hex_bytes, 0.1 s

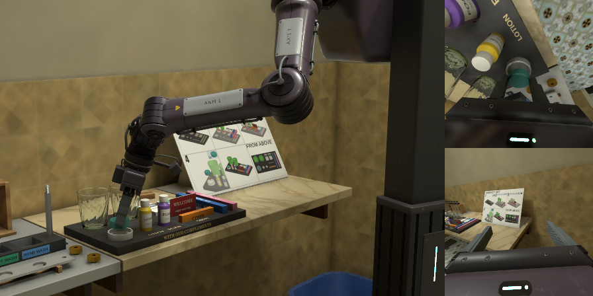R 591 250 1976, -95 7 29, 30 3 95, 110. L -232 421 1385, -31 95 -4, 12 0 -99, 43. Base. Camera 1290, 0 18 98, 100 0 0

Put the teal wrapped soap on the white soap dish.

8008008008008008000008097FB82080280080DA03800800800
